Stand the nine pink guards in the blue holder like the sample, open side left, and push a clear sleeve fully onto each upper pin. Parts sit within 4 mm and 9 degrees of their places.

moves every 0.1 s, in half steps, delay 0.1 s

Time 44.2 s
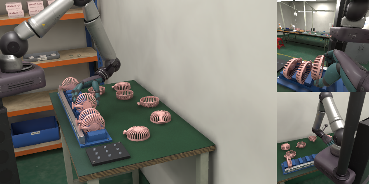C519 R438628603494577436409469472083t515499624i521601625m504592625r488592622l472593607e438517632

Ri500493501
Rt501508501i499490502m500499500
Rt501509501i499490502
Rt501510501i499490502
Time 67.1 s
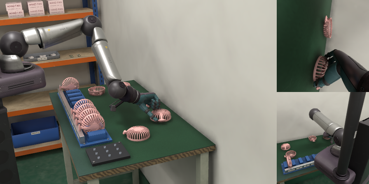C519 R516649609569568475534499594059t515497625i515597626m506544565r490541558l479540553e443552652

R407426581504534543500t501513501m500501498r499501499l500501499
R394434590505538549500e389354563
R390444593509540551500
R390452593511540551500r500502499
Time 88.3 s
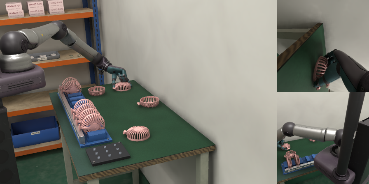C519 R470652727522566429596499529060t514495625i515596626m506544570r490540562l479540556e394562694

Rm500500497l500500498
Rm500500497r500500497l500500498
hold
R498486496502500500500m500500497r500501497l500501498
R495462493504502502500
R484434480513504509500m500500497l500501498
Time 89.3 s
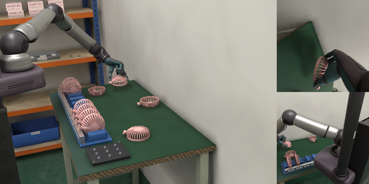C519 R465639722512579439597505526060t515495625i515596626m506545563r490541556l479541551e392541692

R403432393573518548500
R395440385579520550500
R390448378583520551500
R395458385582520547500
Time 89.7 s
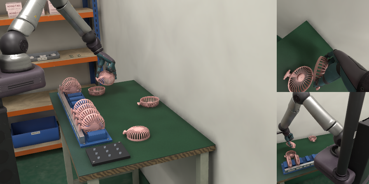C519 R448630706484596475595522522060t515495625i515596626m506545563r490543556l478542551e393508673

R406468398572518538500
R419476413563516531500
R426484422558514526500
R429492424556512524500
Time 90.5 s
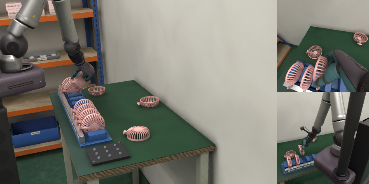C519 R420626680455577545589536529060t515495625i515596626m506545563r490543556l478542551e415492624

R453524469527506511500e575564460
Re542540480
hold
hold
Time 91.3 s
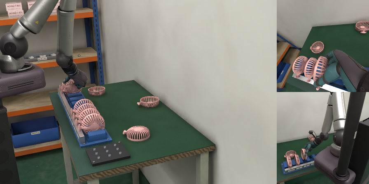C519 R413629675452566557588537531060t514495625i515597626m506545563r490543556l478542551e429503615

R496500498
hold
hold
R498500500t501512502
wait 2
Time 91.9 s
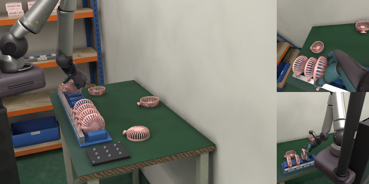C519 R412629675452566557588537531060t514495625i515596627m506545563r490543556l478542551e429503615

hold
hold
hold
Rt502512502i500489502
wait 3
R498516500496498502500
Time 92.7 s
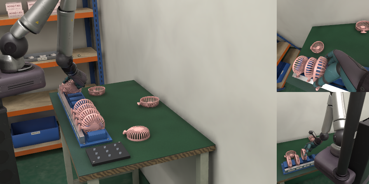C519 R412629675452566557588537531061t516495625i515596627m506545563r490543556l478542551e429503615

R500532500492498501500
R500546502492498503500
R500550502492498501500
R498542500
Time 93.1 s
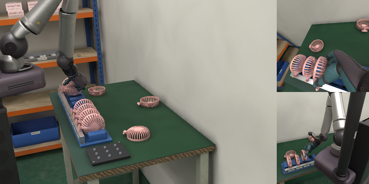C519 R412633675451568555587538531061t516494625i515596627m506545563r490543556l478542551e432506618

R498532498
R498518498
hold
hold
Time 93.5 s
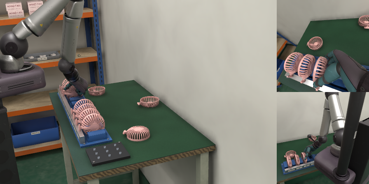C519 R412639675450569553587539531061t516494625i515596627m506545563r490543556l478542551e436511621

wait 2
Rt500506501i500495501
Rt500501500i500501500
Rt500498500i500502500
Rt500497499i500503499
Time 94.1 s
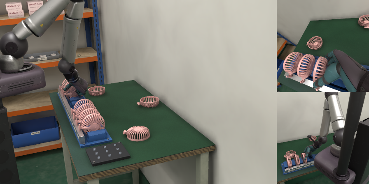C519 R412639675450569553587539531062t515493625i515596627m506545563r490543556l478542551e436512622

hold
hold
Rt500499500i500502500m500500501
hold
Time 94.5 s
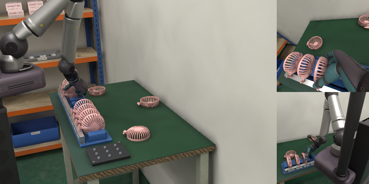C519 R412639675450569553587539531066t515491624i515598626m506545563r490543556l478542551e436512622

hold
Rt500499500i500502500m500499504r500498504l500499503
Ri500503499
Ri500503499m500499504r500499504l500498503
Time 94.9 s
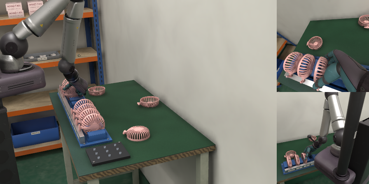C519 R412639675450569553587539531067t515490624i515599626m506544564r490543556l478542551e436512622

Rt500499500i500503499m500500505r500499504l501499504
Ri500503499m500500505r500499504l501499504
Ri500503499m500500505r500499505l501499504
Rr500499503
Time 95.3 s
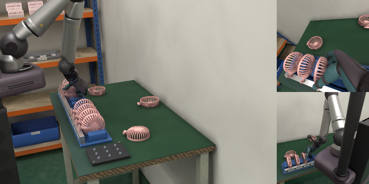C519 R412639675450569553587539531070t515488623i515603624m506543570r490541562l479540556e436512622

Rm500500502r500500502l500500502
Ri500501500r500500501
Rl500500501
hold
hold
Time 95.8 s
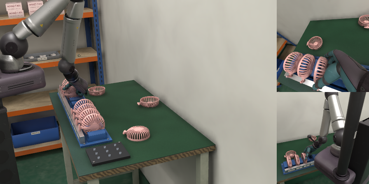C519 R412639675450569553587539531071t516488623i515605624m506543574r490540565l479539559e436512622

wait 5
R500474500
R503448494498500500500
R523428470488504497500
R546424440475508491500
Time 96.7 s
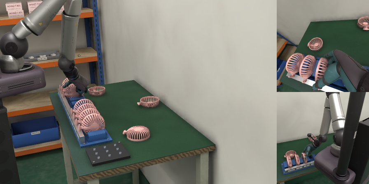C519 R413635675450569553587539530071t516488623i515605624m506543574r490540565l479539559e433508620

R571438413461512488500
R585456394453516485500
R596474385449516485500
R601486382447518486500r500500501
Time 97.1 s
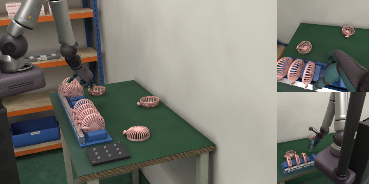C519 R424626661459582540591538516071t516488623i515605624m506543574r490540565l479539559e415491613

R601492382445518488500
R601498382445518488500
R601500382445518490500
R603504382443518490500
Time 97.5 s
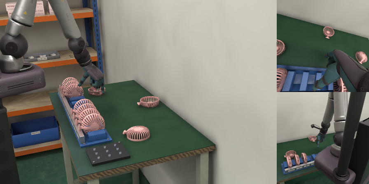C519 R441626641467593518594534496071t515488623i515605624m506543574r490540566l479539559e405486618

R605506382443518492500
R607510382442516494500e534550616
R607512380442516494500e549566608
R607516380440516496500e562582601
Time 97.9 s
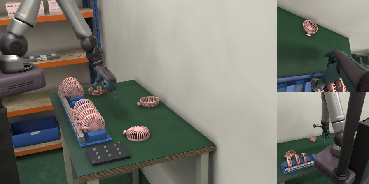C519 R457627622471595493594527477071t515488623i515605624m506543574r490540566l479539559e407490634

R605520380440516496500e571596594
R605522382442516498500e578610583
R605526382442516500500e583624569
R605532382441516502500
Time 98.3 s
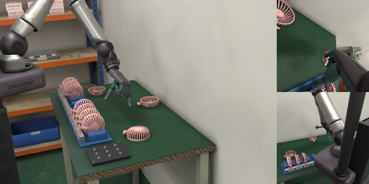C519 R474630602470589466591516462071t515488623i515605624m506543574r490540566l479539559e418503647

R605538382443516504500
R600544386445514504500
R582548404455512503500
R562548428466508502500
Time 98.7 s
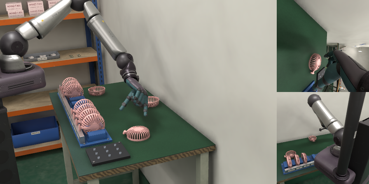C519 R491635583464575444586505450071t515488623i515605624m506543574r490540566l479539559e432524653

R537536456478504502500
hold
hold
hold
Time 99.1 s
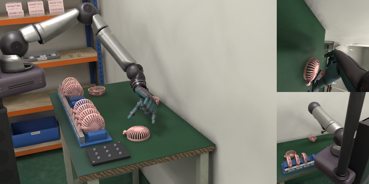C519 R497640575461567437585500447071t515488623i515605624m506543574r490540566l479539559e440539653

hold
hold
R498500500
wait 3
R498498502
hold
hold
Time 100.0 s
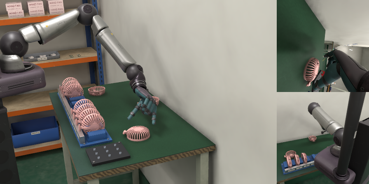C519 R497640575461567436585499447071t515488623i515605624m506543574r490540566l479539559e440540653

hold
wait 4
R495518491
R492538483
R487554474
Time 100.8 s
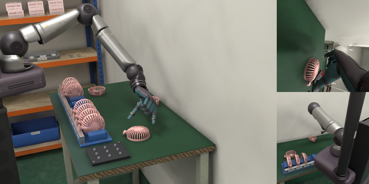C519 R497641576461567436585499447071t515488623i515605624m506543574r490540566l479539559e440540653

R485554472
R485546472
R486534476
R490520485
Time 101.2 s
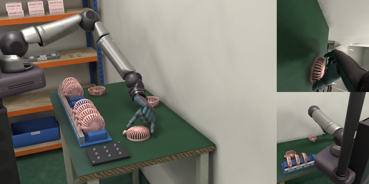C519 R495649571461567436585499447071t515488623i515605624m506543574r490540566l479539559e442548653

hold
hold
hold
R498500500
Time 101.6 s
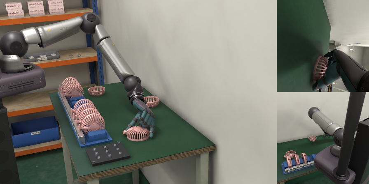C519 R494652570461567436585499447071t515488623i515605624m506543574r490540566l479539559e442550653

hold
Rt500509501i500495501
hold
Ri500495501
Rt500504501i499500500
Rt500509502i500496501m500500499r500500498l500500499
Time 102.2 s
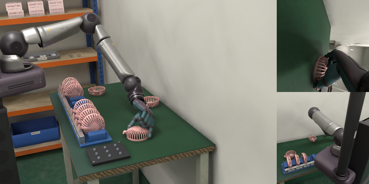C519 R494652570461567436585499447063t516493624i515599626m506543574r490540566l479539559e442550653

Rt500515503i500491502m500500497r500500497l501500497
Rt500515502i501488502
Rm500500497r500500497
Rm500500497r500500497l501500497
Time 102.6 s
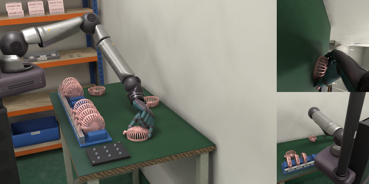C519 R494652570461567436585499447060t515496625i515598626m506543571r490540564l479539557e442550653

Rm500500497
Ri500489502m500500497r500500497
Rm500500497r500500497l500500498
R498494500
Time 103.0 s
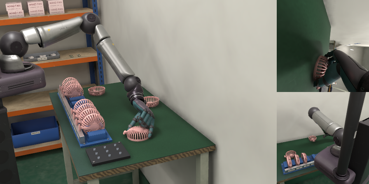C519 R494652570461567436585499447059t515497625i515598626m506544567r491540560l480539554e442550653

R496474502502500498500m500500497r500501497l500501498
R491446507504498498500e488442499
R475414532517496496500
R454396558529492495500t501513501m500501498r499501499l500501499
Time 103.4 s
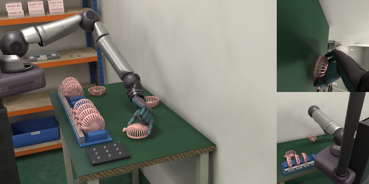C519 R493647570462568437585499448059t515497625i515598626m506544564r491540557l479540552e442547653

R433394584543486494500
R419406600553484493500
R410420609559482496500r500502499l500501499
R406432615561482496500
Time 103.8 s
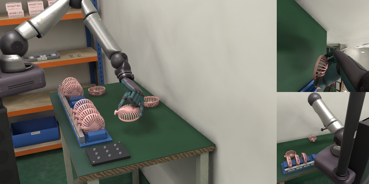C519 R484632584469582452589508455060t516497625i515598626m506545563r490541557l479541551e431521653

R403444619562480498500
R403452619564480499500
R403460617564480501500
R406464613564480503500
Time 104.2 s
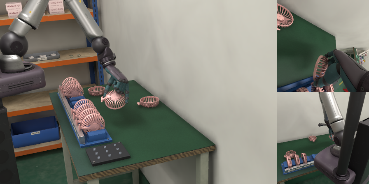C519 R468624604473594480593520470060t516497625i515598626m506545563r490543556l478542551e414496640

R413470606560482504500
R422476596554484504500
R428482589550484505500
R431488585548484505500
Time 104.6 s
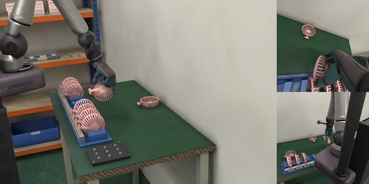C519 R454620622472596507595529487060t516497625i515598626m506545563r490543556l478542551e403484616

R429492587550484507500
R424496593551484509500
R413502600557484512500
R406508607561484512500
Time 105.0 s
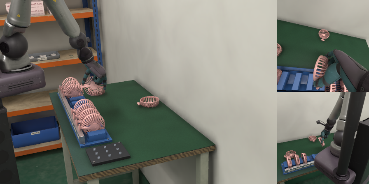C519 R442619637466590528594534504060t516497625i515598626m506545563r490543556l478542551e401485596

R400522610563482515500
R398536606561482514500
R411548581549486513500e608644409
R428554553533492509500e592626445
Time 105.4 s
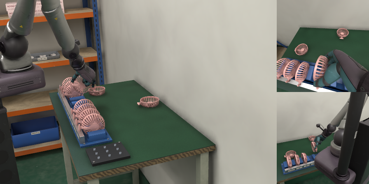C519 R425623655455574551589537525060t516497625i515598626m506545563r490543556l478542551e413500573

R453542527519496506500e561586474
Re533548487
R489510505
hold
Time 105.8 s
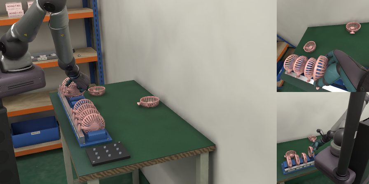C519 R418628660451566557587537532060t516497625i515598626m506545563r490543556l478542551e424516567

hold
hold
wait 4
R496516500496500498500
R494534499494498495500
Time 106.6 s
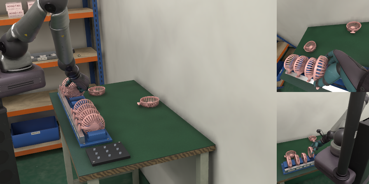C519 R418629660451566558587537532060t516497625i515598626m506545563r490543556l478542551e425516567

R494548501
R496552502496498498500
R496546502496498498500
R496534500
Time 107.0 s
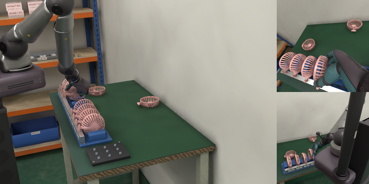C519 R417635660452568556588536532060t516497625i515598626m506545563r490543556l478542551e431520572

R498520500
hold
hold
hold
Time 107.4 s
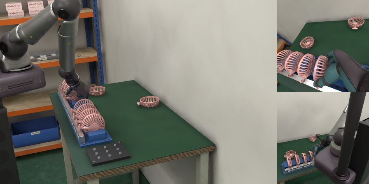C519 R417640660452569555588536532060t516497625i515598626m506545563r490543556l478542551e435524574

hold
Rt501506501i500494501
Rt499500500i500499500
Rt500498500i500502500
Rt500496500i500504499
Rt500492499i500506499m500499503r500499502l500499501
Rm500499506r500497503l500498505
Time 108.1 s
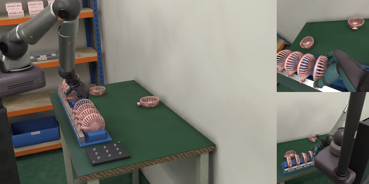C519 R417640660452569554588536532064t515494624i515601625m506545563r490543556l478542551e435524574

Rm500500507r500498506l500499504
Rm500500506r500499504l501498504
Rm500500506l501499504
Rr500501504l501499504
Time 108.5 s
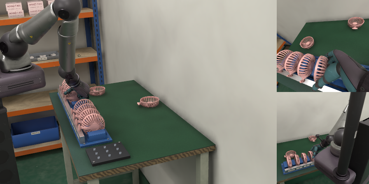C519 R417640660452569554588536532071t515487623i515604624m506544570r490540561l478540555e435524574

hold
hold
Rr500500502l500500501
Rr500499501
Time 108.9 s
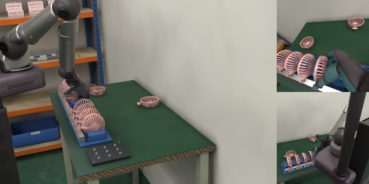C519 R417640660452569554588536532071t515487623i515604624m506544574r490541565l479539559e435524574

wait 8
R498474500
R504448498500498500500
R534424498495486493500
R571418497487470487500
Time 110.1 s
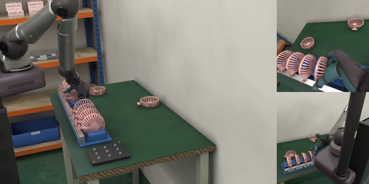C519 R417637660452569554588536532071t515487623i515604624m506544574r490540566l479539559e433521574

R611430497480454478500i500502499
R639450496477444471500
R655470494477438465500
R662484493482436462500
